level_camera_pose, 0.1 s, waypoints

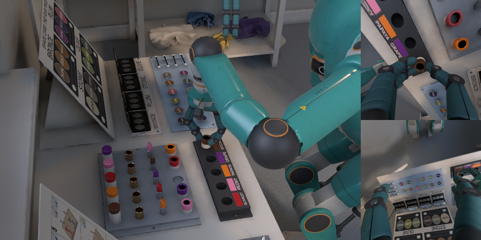R 126 561 1182, 0 100 0, 0 0 -100, 126, tips 0 -75 146, 12 74 147, -12 74 147. L 67 771 958, 3 100 -3, -94 4 33, 15, tips 0 17 146, 12 -16 147, -12 -15 147. Camera 816, 0 60 80, 100 0 0
R532640546500600500500500400126t500500500i500500500m500500500 L517693490503600497406504533015t500500500i500500500m500500500

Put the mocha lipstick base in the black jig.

L517696489503600497406504533001t500494498i500505499m500504499
